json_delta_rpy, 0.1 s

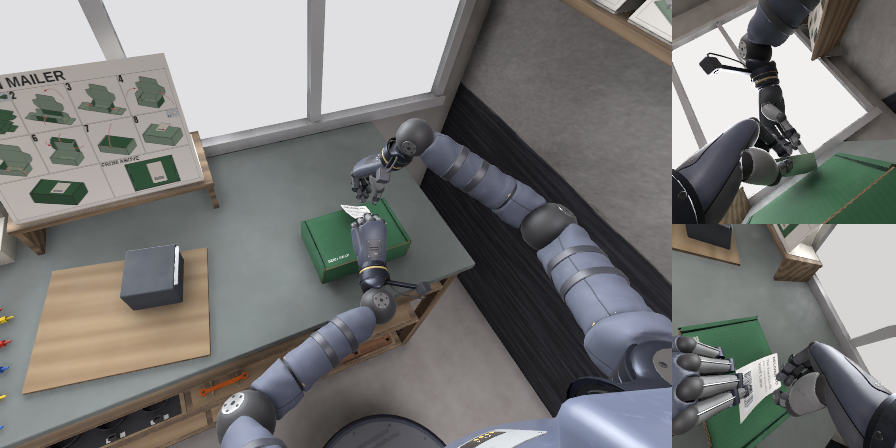R 637 -181 151, -18 -11 -98, 84 51 -21, 12, tips 15 33 125, 21 60 126, 4 60 125, -12 61 122, -27 63 109. L 584 -154 134, 78 -32 -53, -49 20 -85, 0, tips 15 -43 123, 17 -52 125, 6 -45 63, -10 -43 56, -22 -42 51. Base. Camera 192 187 810, 50 -32 -81, -45 -89 7

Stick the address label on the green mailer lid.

{"right": {"position": {"x": 2.1, "y": 6.8, "z": -8.4}}, "left": {"position": {"x": -3.1, "y": 0.3, "z": -10.8}, "grip": 0.01}}
